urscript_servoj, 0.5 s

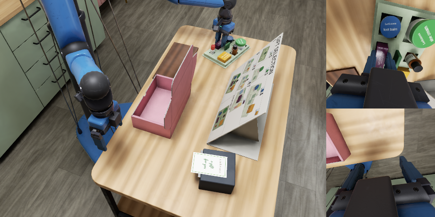R joints 42 2 114 0 -115 -42, 342 -450 166, 0 0 -100, 0 -100 0, 94. L joints 12 18 69 -1 -87 55, 532 314 38, -1 1 -100, 92 -39 -1, 25. Torso joints 845. Base. Camera 694 -829 880, -25 58 -77, 93 37 -2
servoj([0.7291, 0.0296, 1.9815, 0.0000, -2.0091, -0.7290]) # right
rq_move(0) # right
servoj([0.2080, 0.3176, 1.1972, -0.0112, -1.5181, 0.9609]) # left
rq_move(188) # left
set_torso([0.845])
set_base([0.000, 0.000, 0.0000])

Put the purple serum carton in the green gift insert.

servoj([0.2119, 0.3203, 1.1674, -0.0066, -1.4891, 0.9560]) # left
rq_move(254) # left
set_base([0.000, 0.000, -0.0003])
